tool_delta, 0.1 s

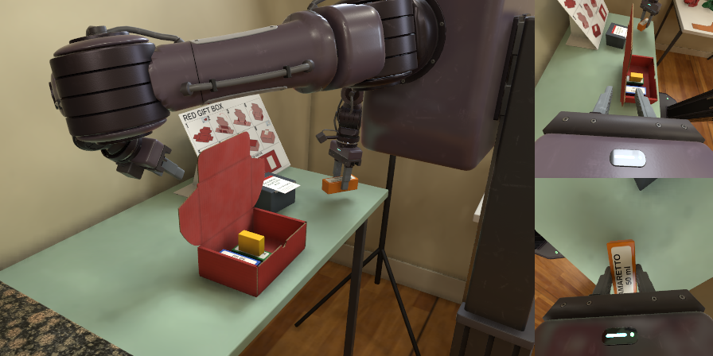R 232 568 1324, -8 100 -3, -39 0 92, 39. L -191 351 864, 42 64 64, 86 -6 -50, 40. Base. Camera 632, 1 39 92, 100 -1 0

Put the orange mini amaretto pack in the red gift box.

R510496456499500512494 L500500500 B500500500
